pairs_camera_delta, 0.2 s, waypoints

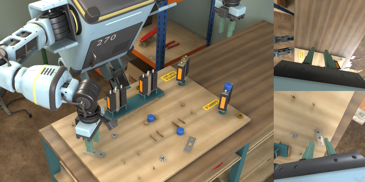R -142 172 1145, 1 77 64, -34 60 -72, 35. L 349 -235 1388, 0 77 64, 62 50 -60, 32. Base. Camera 1762, 0 -77 -64

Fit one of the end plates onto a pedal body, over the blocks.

R: position x=+1 y=+2 z=+1 rotation rx=-0.2 ry=-0.1 rz=-0.1 | L: position x=+0 y=+0 z=+0 | base forward=+0 left=+0 turn_left=+0.0
